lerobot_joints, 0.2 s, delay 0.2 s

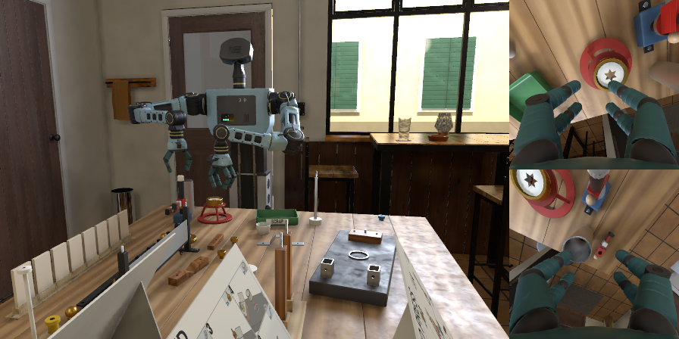R joints 76 59 -85 125 -100 89 -56, 386 -195 206, -1 0 -100, 53 -85 0, 59, tips 19 -38 131, 19 37 131, -19 38 131, -19 -38 131. L joints 52 18 -66 97 -125 102 -41, 430 21 150, 0 -1 -100, -31 -95 0, 36, tips 19 26 131, 19 -26 131, -19 -26 131, -19 26 131. Torso joints 790. Base. Camera 1966 551 514, -95 -24 -18, -24 97 -1
{"right_j1.pos": 76.5, "right_j2.pos": 58.7, "right_j3.pos": -85.1, "right_j4.pos": 124.5, "right_j5.pos": -99.5, "right_j6.pos": 88.8, "right_j7.pos": -56.1, "right_grip.pos": 53, "right_thumb_x.pos": 18.6, "right_thumb_y.pos": -37.8, "right_thumb_z.pos": 130.8, "right_index_x.pos": 18.6, "right_index_y.pos": 37.4, "right_index_z.pos": 131.1, "right_middle_x.pos": -18.6, "right_middle_y.pos": 37.8, "right_middle_z.pos": 131.1, "right_ring_x.pos": -18.6, "right_ring_y.pos": -38.0, "right_ring_z.pos": 131.2, "left_j1.pos": 52.2, "left_j2.pos": 17.9, "left_j3.pos": -66.4, "left_j4.pos": 97.2, "left_j5.pos": -125.3, "left_j6.pos": 101.8, "left_j7.pos": -40.7, "left_grip.pos": 32, "left_thumb_x.pos": 18.9, "left_thumb_y.pos": 26.4, "left_thumb_z.pos": 130.8, "left_index_x.pos": 18.6, "left_index_y.pos": -26.0, "left_index_z.pos": 130.8, "left_middle_x.pos": -18.6, "left_middle_y.pos": -26.2, "left_middle_z.pos": 130.9, "left_ring_x.pos": -18.6, "left_ring_y.pos": 25.9, "left_ring_z.pos": 131.0, "t1.pos": 789.9, "forward.pos": 0.0, "left.pos": 0.0, "turn_left.pos": 0.0}

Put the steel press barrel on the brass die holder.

{"right_j1.pos": 75.5, "right_j2.pos": 53.2, "right_j3.pos": -88.8, "right_j4.pos": 124.9, "right_j5.pos": -103.0, "right_j6.pos": 86.7, "right_j7.pos": -55.7, "right_grip.pos": 53, "right_thumb_x.pos": 18.6, "right_thumb_y.pos": -38.0, "right_thumb_z.pos": 130.9, "right_index_x.pos": 18.6, "right_index_y.pos": 37.6, "right_index_z.pos": 131.2, "right_middle_x.pos": -18.6, "right_middle_y.pos": 38.2, "right_middle_z.pos": 131.1, "right_ring_x.pos": -18.6, "right_ring_y.pos": -38.3, "right_ring_z.pos": 131.2, "left_j1.pos": 59.5, "left_j2.pos": 42.1, "left_j3.pos": -64.6, "left_j4.pos": 114.4, "left_j5.pos": -109.1, "left_j6.pos": 101.9, "left_j7.pos": -31.0, "left_grip.pos": 18, "left_thumb_x.pos": 18.9, "left_thumb_y.pos": 17.1, "left_thumb_z.pos": 128.8, "left_index_x.pos": 18.6, "left_index_y.pos": -13.4, "left_index_z.pos": 127.8, "left_middle_x.pos": -18.6, "left_middle_y.pos": -13.5, "left_middle_z.pos": 127.9, "left_ring_x.pos": -18.6, "left_ring_y.pos": 12.3, "left_ring_z.pos": 128.0, "t1.pos": 791.2, "forward.pos": 0.0, "left.pos": -0.1, "turn_left.pos": 0.0}
